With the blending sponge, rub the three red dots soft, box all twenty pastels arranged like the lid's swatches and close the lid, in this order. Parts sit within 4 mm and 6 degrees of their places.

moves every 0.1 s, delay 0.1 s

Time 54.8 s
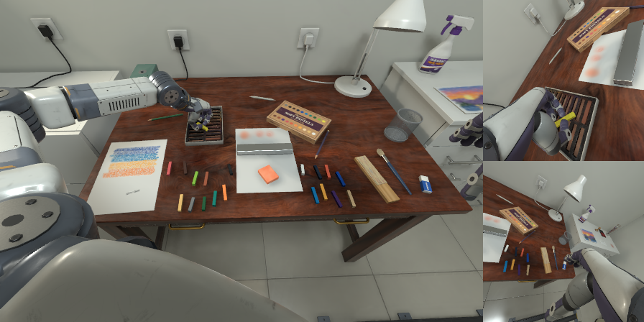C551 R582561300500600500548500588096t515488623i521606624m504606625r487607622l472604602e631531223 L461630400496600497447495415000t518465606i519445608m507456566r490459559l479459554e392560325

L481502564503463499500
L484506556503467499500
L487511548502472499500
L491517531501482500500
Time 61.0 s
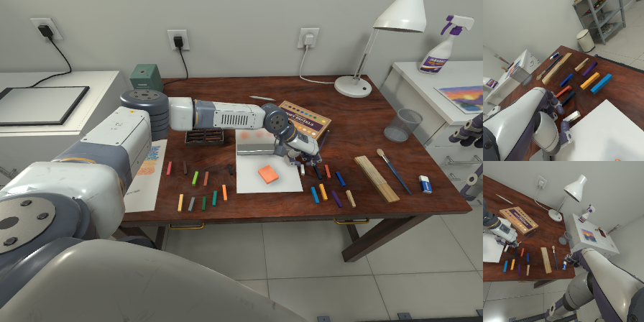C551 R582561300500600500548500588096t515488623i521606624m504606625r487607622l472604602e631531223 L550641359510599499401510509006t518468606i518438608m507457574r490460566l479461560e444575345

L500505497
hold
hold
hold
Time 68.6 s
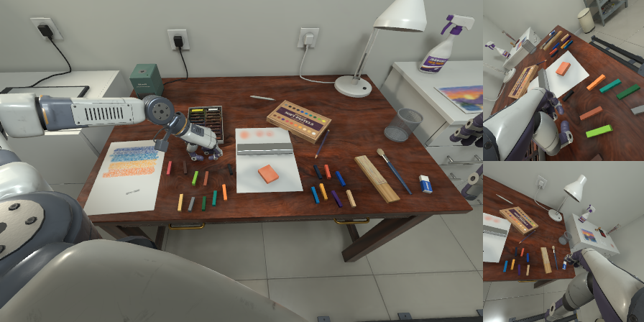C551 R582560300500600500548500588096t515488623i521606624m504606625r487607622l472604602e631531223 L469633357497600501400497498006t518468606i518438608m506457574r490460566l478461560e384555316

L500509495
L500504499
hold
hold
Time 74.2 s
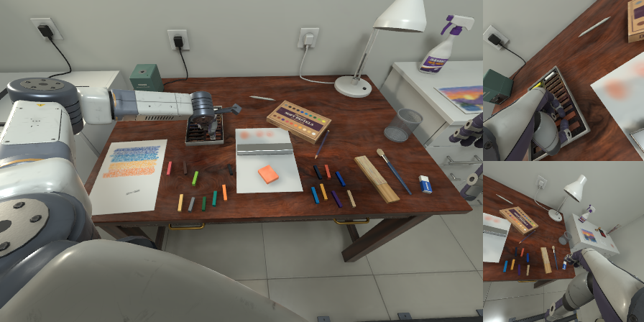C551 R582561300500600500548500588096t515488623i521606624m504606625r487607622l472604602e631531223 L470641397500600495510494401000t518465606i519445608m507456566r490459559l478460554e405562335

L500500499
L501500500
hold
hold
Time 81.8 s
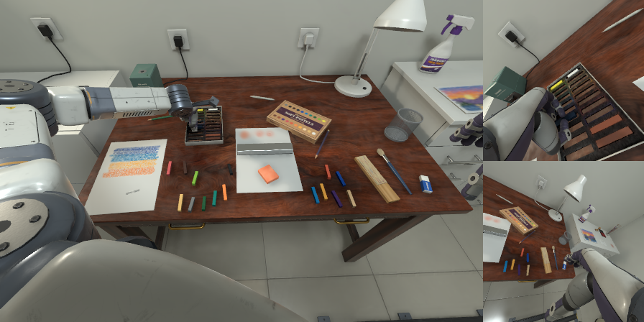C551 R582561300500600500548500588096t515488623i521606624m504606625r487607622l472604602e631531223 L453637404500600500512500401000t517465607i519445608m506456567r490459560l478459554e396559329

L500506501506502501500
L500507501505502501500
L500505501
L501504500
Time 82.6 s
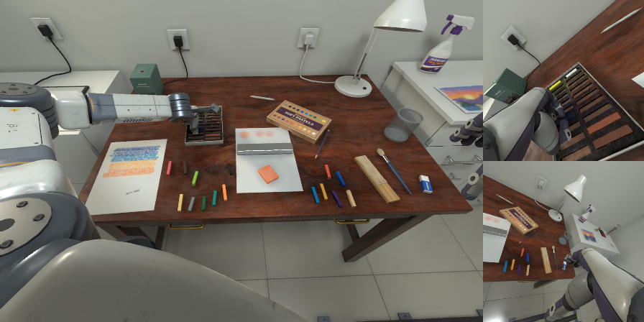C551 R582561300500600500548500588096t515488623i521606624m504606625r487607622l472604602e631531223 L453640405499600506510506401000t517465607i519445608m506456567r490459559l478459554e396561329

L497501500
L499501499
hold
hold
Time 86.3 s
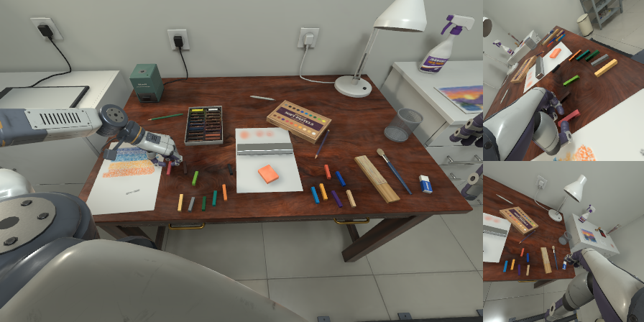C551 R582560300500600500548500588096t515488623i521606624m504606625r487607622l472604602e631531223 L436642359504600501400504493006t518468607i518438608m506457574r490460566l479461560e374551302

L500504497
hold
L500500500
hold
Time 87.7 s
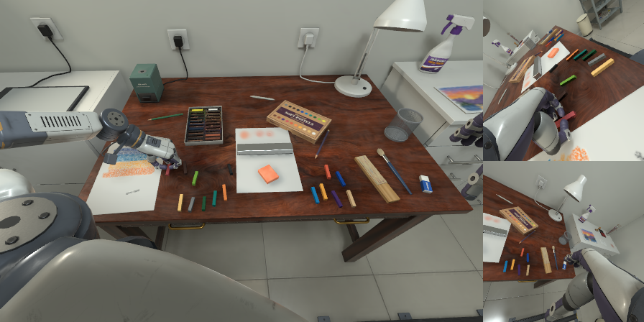C551 R582561300500600500548500588096t515488623i521606624m504606625r487607622l472604602e631531223 L436642358504600501400504494000t517465606i519444607m506457572r490460564l479461558e374551302

L512467517499483500500m500500497r500500497l501499497
L519470526499474501500i501503499m500500497
L521483531499470501500m500500497r500499498
L523494532499468500500m500499498l500499499
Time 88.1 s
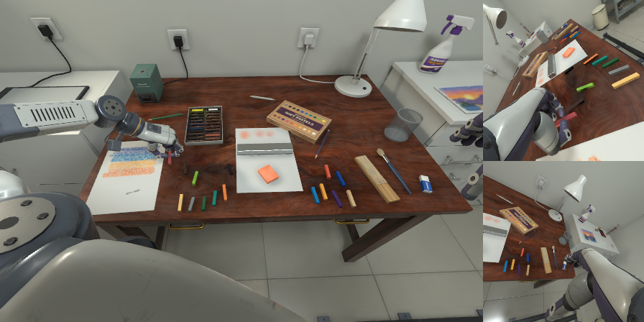C551 R582560300500600500548500588096t515488623i521606624m504606625r487607622l472604602e631531223 L441630366502600501405502469000t517465606i519445608m507457568r490460561l479460555e374550301

L522499531499469500500
L522499531500470500500
L522500530500471500500
L522500531500469500500
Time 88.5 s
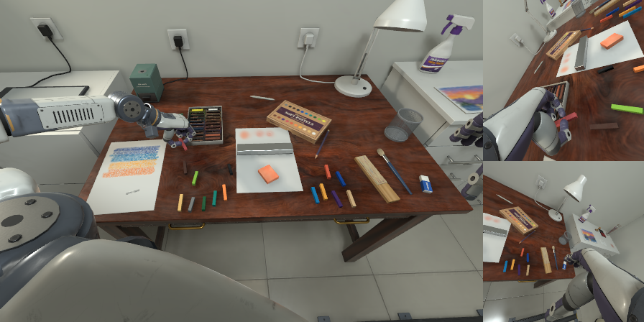C551 R582561300500600500548500588096t515488623i521606624m504606625r487607622l472604602e631531223 L449630376502600500423502437000t517465606i519445608m506456566r490459560l479459554e377552306

L523500533499467501500
L524500535500465501500
L526501538500463501500e535514539
L526503539500462501500
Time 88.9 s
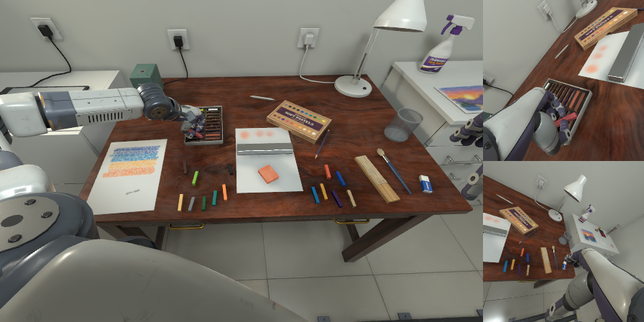C551 R582560300500600500548500588096t515488623i521606624m504606625r487607622l472604602e631531223 L458629389501600500457501409000t517465606i519445608m506456566r490459560l479459554e385557318

L524507536500465501500
L520512529500471501500
L511517518500482501500
L506517509500490501500
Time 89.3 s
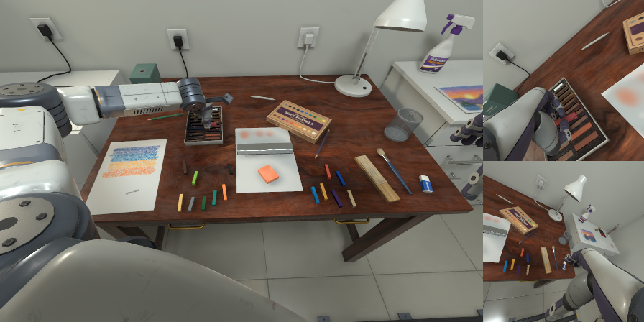C551 R582560300500600500548500588096t515488623i521606624m504606625r487607622l472604602e631530223 L468633404500600500506500400000t517465606i519445608m506456566r490459560l479459554e404564334

L501513503
hold
L500502500500500500500
hold
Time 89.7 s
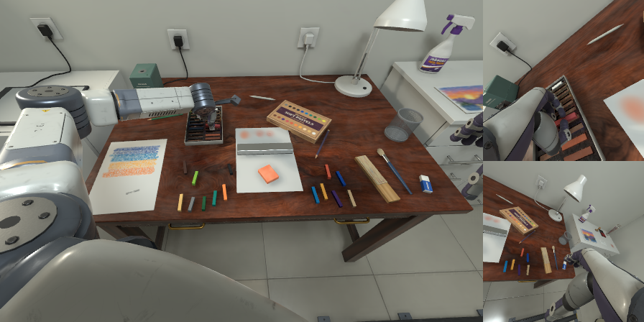C551 R582560300500600500548500588096t515488623i521606624m504606625r487607622l472604602e631531223 L469637406500600500512500401000t517465606i519445608m506456566r490459560l479459554e406566335

Lt501496499i500504498r499499499l500500499
hold
hold
L499502500500497500500
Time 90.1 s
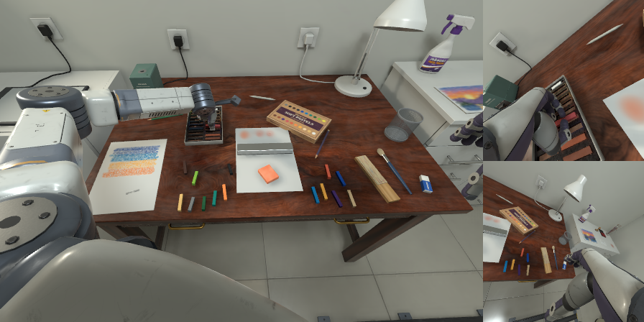C551 R582560300500600500548500588096t515488623i521606624m504606625r487607622l472604602e631531223 L469637406500600500512500401000t517465607i519445608m507456566r490458559l479459554e406566335

L498504501500493500500
L499506501500494500500
L500505501
L500504500
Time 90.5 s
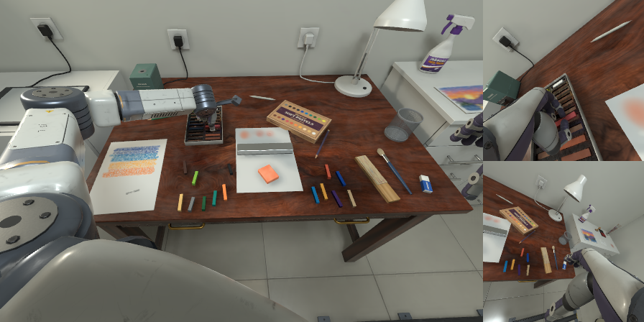C551 R582560300500600500548500588096t515488623i521606624m504606625r487607622l472604602e631531223 L469638406500600500518500402000t518465607i519445608m507456566r490458559l478459553e408567335

L501502498
L501503499
L501503501
L499504501
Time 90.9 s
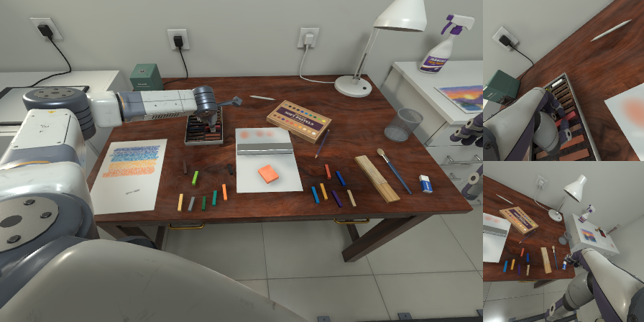C551 R582560300500600500548500588096t515488623i521606624m504606625r487607622l472604602e631531223 L469639406500600500518501402000t518465607i519445608m507456566r490458559l478459553e408567336

L497504500
hold
L499504500
hold
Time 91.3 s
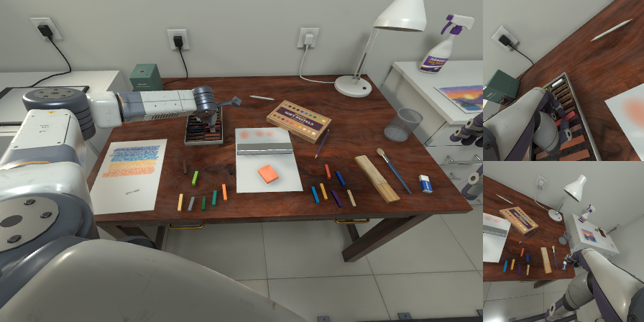C551 R582560300500600500548500588096t515488623i521606624m504606625r487607622l472604602e631531223 L469639406500600501518500402000t518465606i519445608m507456566r490458559l478459553e408567335

hold
hold
hold
L500500500
L500497499
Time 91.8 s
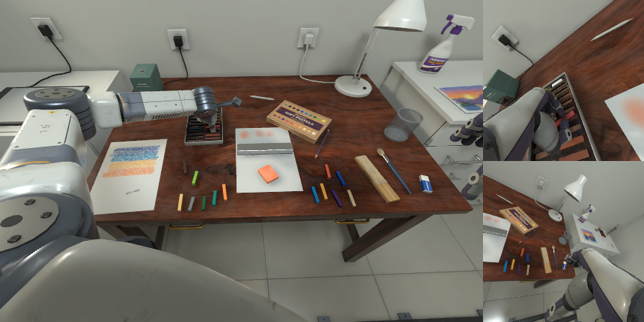C551 R582560300500600500548500588096t515488623i521606624m504606625r487607622l472604602e631531223 L469640406500600500518500402000t518465606i519445608m507456566r490458559l478459553e408567336

L500495499
L499494500
L500495500
L500497499
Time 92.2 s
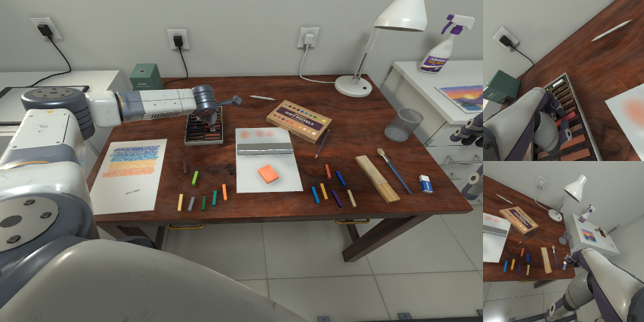C551 R582560300500600500548500588096t515488623i521606624m504606625r487607622l472604602e631531223 L469638406500600500518500402000t518465607i519445608m507456566r490458559l478459553e407567335

L501498499
hold
hold
hold
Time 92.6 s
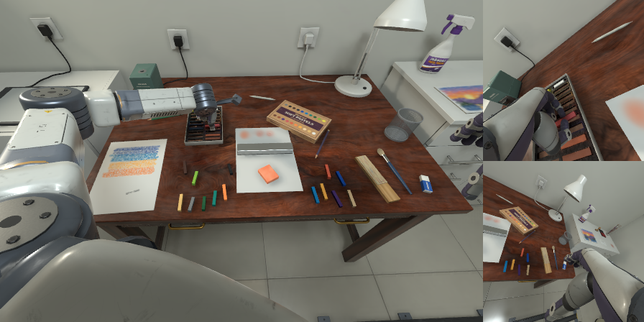C551 R582560300500600500548500588096t515488623i521606624m504606625r487607622l472604602e631530223 L469637406500600500518500402000t518465607i519445608m507456566r490458559l478459553e407567335

L500503501495500499500
L499506502491500499500
L500506501
L500505500
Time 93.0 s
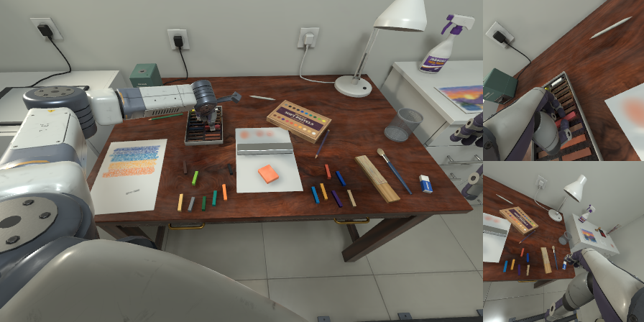C551 R582560300500600500548500588096t515488623i521606624m504606625r487607622l472604602e631531223 L469638406501600493518493402000t518465607i519445608m507456566r490458559l478459553e408567336

L499503500
L498502502
L498503501
L499503499
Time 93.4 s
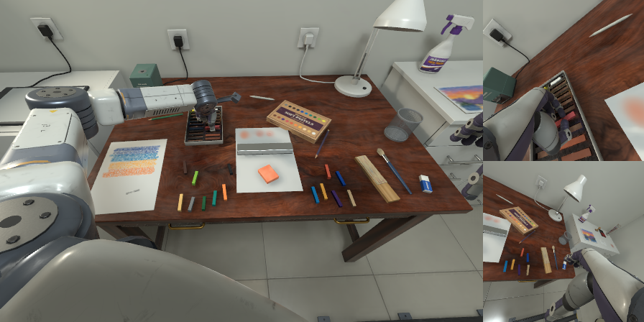C551 R582560300500600500548500588096t515488623i521606624m504606625r487607622l472604602e631531223 L469639406501600493518493402000t518465607i519445608m507456566r490458559l478459553e409567336

L501504499
L502504500
hold
L500504500
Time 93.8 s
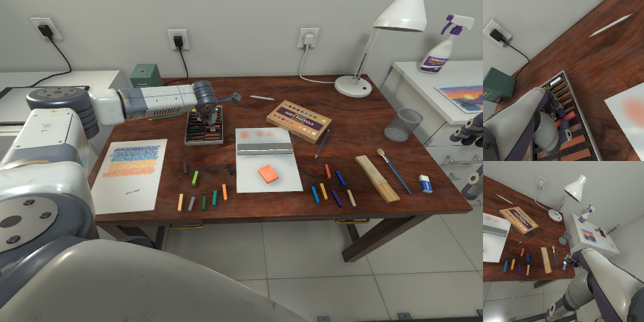C551 R582560300500600500548500588096t515488623i521606624m504606625r487607622l472604602e631531223 L469639406501600493518493402000t518465606i519445608m507456566r490458559l478459553e409567336

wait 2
L499502500
L499499500
L499497499
L500495499
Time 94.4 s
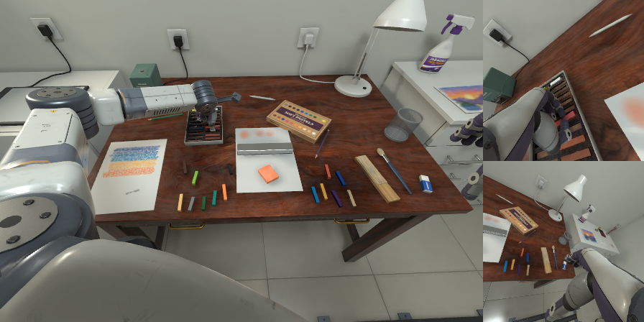C551 R582560300500600500548500588096t515488623i521606624m504606625r487607622l472604602e631531223 L469639406501600492518492402000t518465607i519445608m507456566r490458559l478459553e409567336

L500495499
L500496499
hold
L500498500
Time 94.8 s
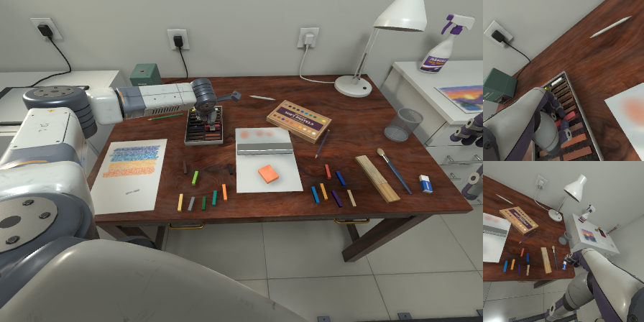C551 R582560300500600500548500588096t515488623i521606624m504606625r487607622l472604602e631531223 L469637406501600492518492402000t518465607i519445608m507456566r490458559l478459553e408567336

hold
hold
hold
L500503501500504500500
L500506503500507500500
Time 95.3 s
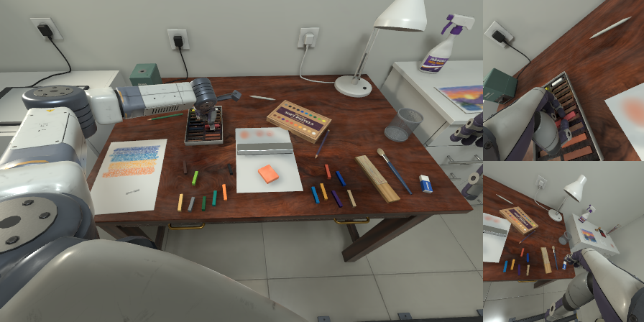C551 R582560300500600500548500588096t515488623i521606624m504606625r487607622l472604602e631531223 L469637406501600492518492402000t518465607i519445608m507456566r490458559l478459553e408566336

L500507503
L500505502500502500500
L501504499
L502503497e501497501
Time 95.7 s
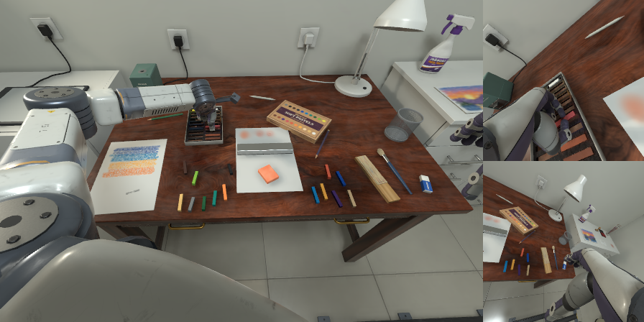C551 R582560300500600500548500588096t515488623i521606624m504606625r487607622l472604602e631530223 L469639406500600492512492401000t518465607i519445608m507456566r490458559l478459553e408567336

L502503499
L501502503
L498501502
L496500499
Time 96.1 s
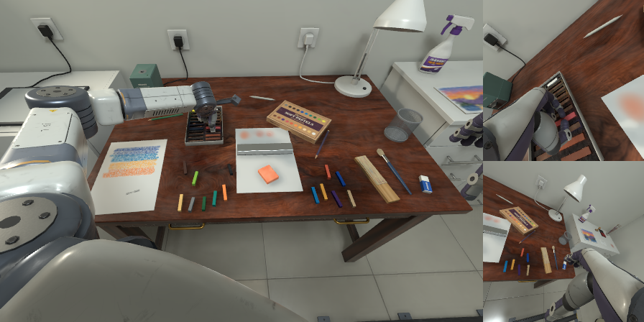C551 R582561300500600500548500588096t515488623i521606624m504606625r487607622l472604602e631531223 L469641406500600492512492401000t518466607i519445608m507456566r490458559l478459553e409567336

L497500498
L500500500
hold
hold
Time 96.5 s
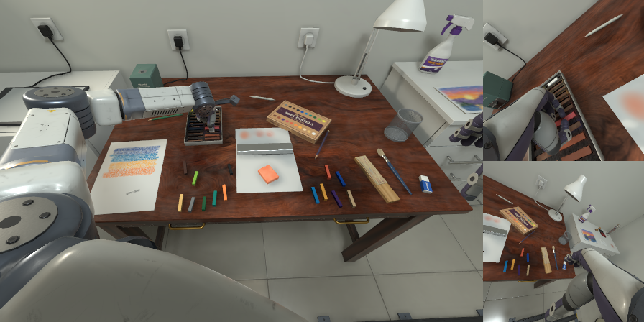C551 R582561300500600500548500588096t515488623i521606624m504606625r487607622l472604602e631531223 L469641406500600492512492401000t518466607i519445608m507456566r490458559l478459553e408567336

L501500500
hold
hold
L500499500t500498499i500501500
Lt500501500i500501500
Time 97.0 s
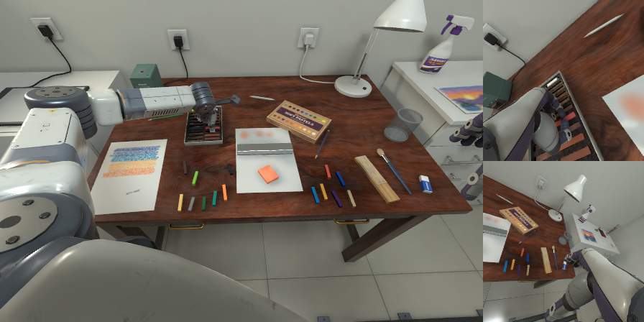C551 R582561300500600500548500588096t515488623i521606624m504606625r487607622l472604602e631531223 L469641406500600492512492401000t518466607i519445608m507456566r490458559l478459553e409567336

L500498500t500502500i500498500
L500497500t500505501i499496499
L501489500t500503500i499493500m500500501r500500501l500500501
L505481497500502500500t500501500m500501503r500502503
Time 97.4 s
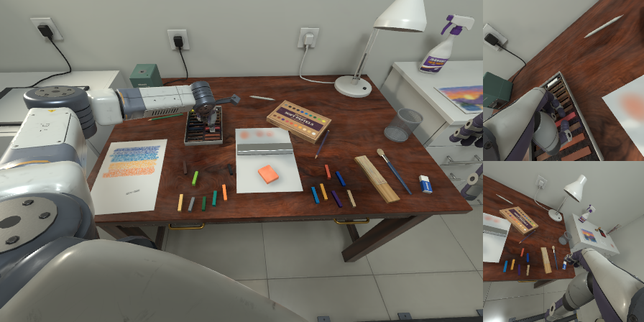C551 R582561300500600500548500588096t515488623i521606624m504606625r487607622l472604602e631531223 L469640406500600492512492401005t518469607i518443608m507456566r490458559l478459553e408566336

L524475488501510500500t500499499m500501505r500502504l500500503
L546477478501519499500m500500505
L562486471501525499500m500500504r500501503l501502503e515498509
L569495468501527499500r500500502l501502503e521502511
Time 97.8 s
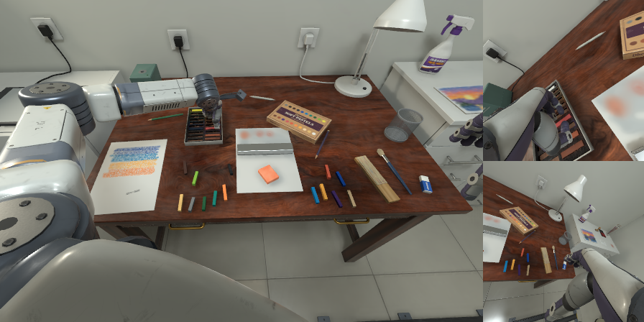C551 R582561300500600500548500588096t515488623i521606624m504606625r487607622l472604602e631531223 L478632402500600493499493400006t518468607i518438608m507457571r490460563l478459556e409565336

L570501466502528499500m500500502r500500502l501501503e526505512
L570501466502528498500e530507512
L569501467501528498500r500499501e533506512
L570501466501528498500e538506512
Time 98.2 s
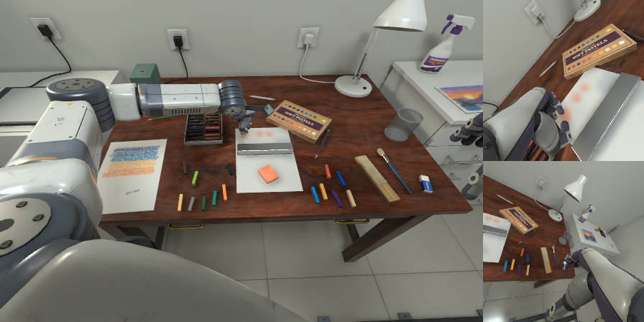C551 R582560300500600500548500588096t515488623i521606624m504606625r487607622l472604602e631531223 L509630387499600496457496410006t518468606i518438608m507457574r490460565l479461559e422566342

L570501467502528498500r500500501e540507510
L571501466502529498500e545506509
L570501466501528498500e548504507
L569500467501528498500e551503505
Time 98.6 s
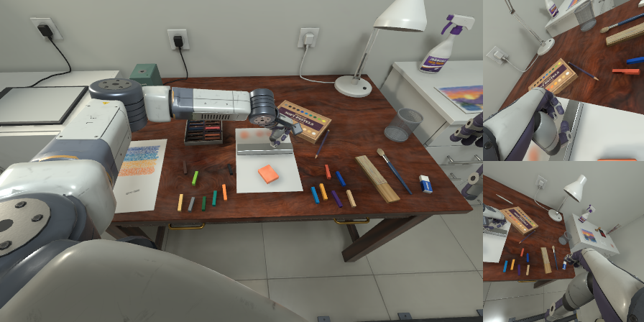C551 R582560300500600500548500588096t515488623i521606624m504606625r487607622l472604602e631531223 L534631375500600498429499430006t518468606i518438608m507457574r490460566l479461560e435569345

L568500468502527498500e554502502
L565501469502526498500
L558503472502524498500
L548506477501520498500
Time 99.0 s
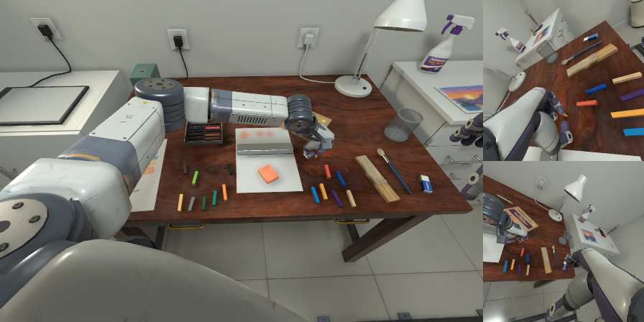C551 R582561300500600500548500588096t515488623i521606624m504606625r487607622l472604602e631531223 L562631362501600500408501462006t518468606i518438608m507457574r490460566l479461560e457569346

L534511484501514499500
L520514490500508499500
L508512496
L502507500500501499500
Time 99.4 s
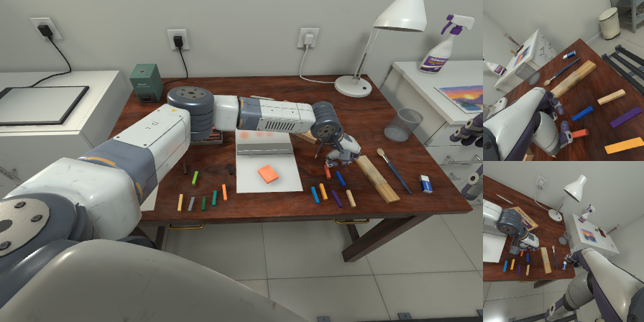C551 R582561300500600500548500588096t515488623i521606624m504606625r487607622l472604602e631531223 L577635355503600501402503483006t518468606i518438608m507457574r490460566l479461560e471573343

L500503500
hold
hold
hold
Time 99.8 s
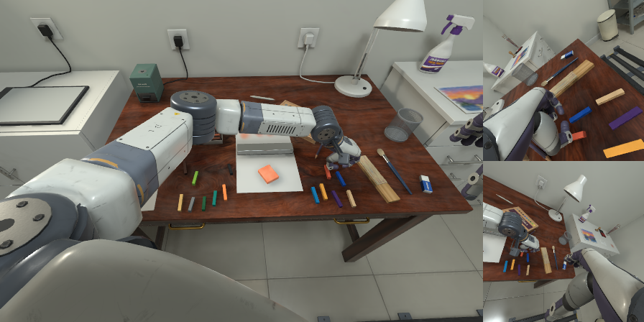C551 R582560300500600500548500588096t515488623i521606624m504606625r487607622l472604602e631531223 L577637354504600501401504484006t518468606i518438608m507457574r490460566l479461560e472574343

L501503494
L502507487500501500500
L503511482
L503512482e504503498
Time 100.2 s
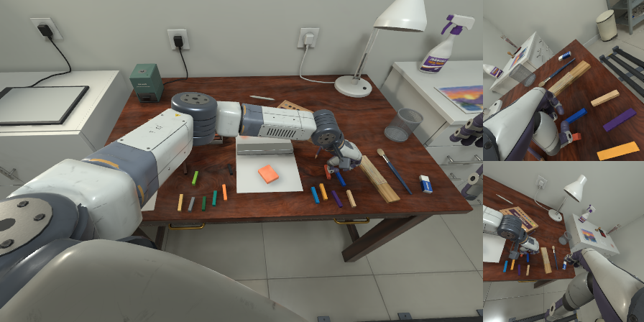C551 R582560300500600500548500588096t515488623i521606624m504606625r487607622l472604602e631531223 L578639351504600500401504484006t518468606i518438608m507457574r490460566l479461560e472575342

L502511487
L501508494
hold
L500502500
